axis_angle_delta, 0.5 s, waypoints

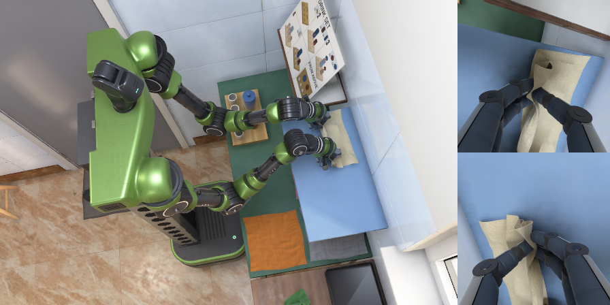R 642 -85 383, 29 -2 -96, -95 6 -29, 0, tips 0 -8 146, 12 4 146, -12 4 148. L 646 68 383, 29 3 -96, 95 10 29, 0, tips 0 6 146, 12 -5 148, -12 -6 147. Base. Camera 350 -612 1825, -6 40 -91, 98 -16 -13

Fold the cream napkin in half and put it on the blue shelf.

right position: -2.0 0.1 -0.4; rotation: -0.07 -0.99 0.13 14.9; thumb: 0.0 2.7 -1.6; index: 0.0 -1.9 -1.1; middle: 0.0 -2.5 -1.4
left position: -2.3 0.2 -0.5; rotation: 0.08 -1.00 -0.06 14.7; thumb: 0.0 -2.7 -1.7; index: 0.0 2.3 -1.3; middle: 0.0 2.3 -1.2
base: 0.0 0.1 0.0
